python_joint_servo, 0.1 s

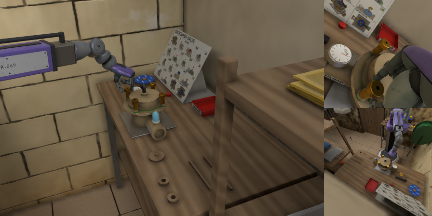R joints -9 84 59 -23 -54 40, 689 55 146, 0 0 -100, 92 -38 0, 10, tips 8 26 121, 18 68 123, 7 33 70, -8 29 65, -17 31 57. Torso joints 702. Base. Camera 181 -1006 694, 47 73 -49, 83 -56 -4
arm.servo_j([-0.154, 1.469, 0.059, -0.400, -0.939, 0.695])
arm.gripper.move(0.010)
arm.move_thumb(0.008, 0.026, 0.121)
arm.move_index(0.018, 0.068, 0.123)
arm.move_middle(0.007, 0.033, 0.070)
arm.move_ring(-0.008, 0.029, 0.065)
arm.move_little(-0.017, 0.031, 0.057)
torso.move(0.702)
base.move(0.000, 0.000, 0.000)

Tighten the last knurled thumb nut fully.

arm.servo_j([-0.072, 1.470, 0.052, -0.054, -0.829, 0.096])
arm.gripper.move(0.021)
arm.move_thumb(0.013, 0.020, 0.122)
arm.move_index(0.017, 0.077, 0.123)
arm.move_middle(0.007, 0.035, 0.080)
arm.move_ring(-0.008, 0.031, 0.074)
arm.move_little(-0.017, 0.031, 0.065)
